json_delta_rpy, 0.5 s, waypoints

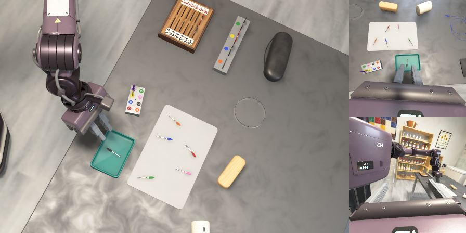R 364 -50 279, -49 87 -7, 83 49 27, 110. L 457 469 127, 43 27 -86, 53 -85 0, 18. Camera 838 281 1388, -25 27 -93, 45 89 13

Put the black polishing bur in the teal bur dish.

{"right": {"position": {"x": 0.5, "y": 0.4, "z": -0.1}}, "left": {"position": {"x": -1.9, "y": -1.0, "z": 5.1}, "rotation": {"roll": -0.1, "pitch": 0.3, "yaw": 0.0}}}
